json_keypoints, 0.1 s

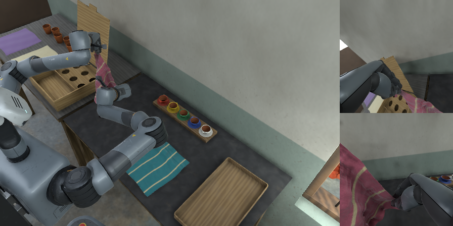R 640 114 972, 35 58 -73, 85 -52 -1, 0, tips 17 40 124, 24 51 125, 6 50 125, -13 48 121. L 635 207 1187, 25 16 -95, -81 -50 -30, 0, tips 14 -41 124, 24 -47 124, 6 -48 125, -13 -47 121. Base. Camera -127 -663 1945, 58 36 -73, 53 -85 0
{"right": {"points": [598.4, 44.0, 1059.8, 631.5, 119.1, 971.7, 648.6, 108.7, 971.5], "thumb": [16.5, 40.4, 124.0], "index": [23.8, 50.8, 125.0], "middle": [5.6, 50.2, 125.0], "ring": [-12.6, 48.1, 121.4]}, "left": {"points": [605.2, 186.9, 1301.8, 627.0, 201.6, 1184.3, 643.2, 211.7, 1190.2], "thumb": [14.4, -40.6, 123.8], "index": [23.5, -47.4, 123.9], "middle": [5.6, -47.8, 124.7], "ring": [-12.6, -47.4, 121.0]}, "base": [0.0, 0.0, 0.000]}

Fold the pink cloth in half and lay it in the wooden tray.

{"right": {"thumb": [19.6, 62.8, 115.1], "index": [22.9, 36.3, 118.7], "middle": [5.6, 43.0, 121.5], "ring": [-12.7, 48.3, 121.3]}, "left": {"points": [605.0, 186.9, 1301.9, 626.8, 201.6, 1184.4, 643.0, 211.6, 1190.4], "thumb": [20.0, -64.2, 114.0], "index": [22.8, -36.4, 118.6], "middle": [5.6, -40.5, 121.0], "ring": [-13.0, -47.3, 121.0]}}
